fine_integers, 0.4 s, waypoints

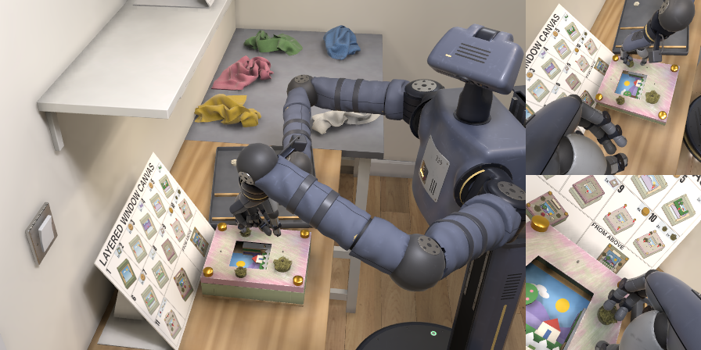R 533 -110 97, 2 -1 -100, 96 -29 2, 33, tips 14 22 125, 25 73 125, 5 68 124, -10 41 66, -22 39 59. L 527 191 346, -36 14 -92, -45 84 30, 4, tips 15 -37 125, 24 -56 125, 6 -56 125, -10 -40 67, -22 -39 60. Base. Camera 663 1133 1165, -10 -80 -59, -99 14 -2
53330,-11041,9671,25072,18633,229,3316,1441,2227,12472,2546,7278,12535,524,6807,12354,-976,4058,6576,-2169,3929,5920,52727,19146,34597,7315,-27086,-3344,428,1532,-3689,12476,2415,-5634,12512,633,-5601,12495,-985,-4016,6657,-2163,-3914,5979,0,0,0

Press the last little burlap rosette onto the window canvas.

53273,-11030,8317,25161,18762,-43,3534,1454,2212,12474,2146,6902,12550,930,7679,12771,-977,4058,6582,-2144,3947,5845,52922,19150,34525,7306,-27062,-3346,417,1527,-3709,12471,2402,-5682,12546,631,-5584,12512,-985,-4016,6665,-2146,-3915,5987,1,-1,6
